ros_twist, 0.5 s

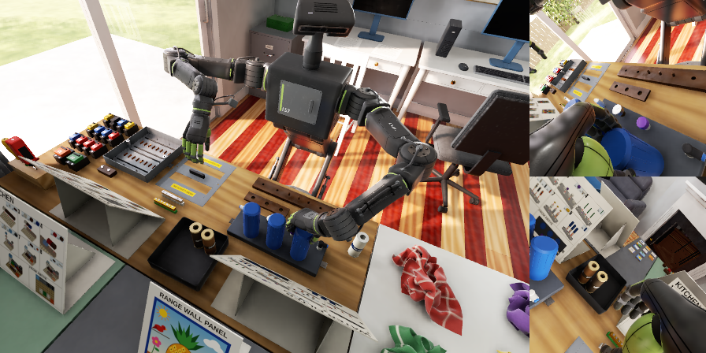R 430 -210 268, 1 -1 -100, 96 26 0, 52, tips 15 13 124, 21 80 126, 4 81 125, -12 81 122, -28 83 109. L 487 212 165, 1 1 -100, 50 87 1, 53, tips 15 -14 124, 21 -81 125, 4 -83 126, -13 -76 122, -28 -77 109. Base. Camera 964 272 891, -63 -28 -72, -46 89 5

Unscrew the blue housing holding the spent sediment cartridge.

right_twist: {linear: {x: 0.000, y: 0.000, z: 0.000}, angular: {x: 0.00, y: 0.00, z: 0.00}}
right_gripper: {position: 0.052}
right_thumb: {thumb_x: 0.000, thumb_y: 0.000, thumb_z: 0.000}
right_index: {index_x: 0.000, index_y: 0.000, index_z: 0.000}
right_middle: {middle_x: 0.000, middle_y: 0.000, middle_z: 0.000}
right_ring: {ring_x: 0.000, ring_y: 0.000, ring_z: 0.000}
right_little: {little_x: 0.000, little_y: 0.000, little_z: 0.000}
left_twist: {linear: {x: -0.001, y: -0.007, z: 0.000}, angular: {x: -0.02, y: 0.01, z: 1.81}}
left_gripper: {position: 0.038}
left_thumb: {thumb_x: 0.001, thumb_y: 0.004, thumb_z: 0.000}
left_index: {index_x: 0.002, index_y: -0.003, index_z: 0.000}
left_middle: {middle_x: 0.000, middle_y: 0.001, middle_z: -0.002}
left_ring: {ring_x: 0.000, ring_y: 0.000, ring_z: 0.000}
left_little: {little_x: 0.000, little_y: 0.000, little_z: 0.000}
cmd_vel: {linear: {x: 0.000, y: 0.000}, angular: {z: 0.000}}
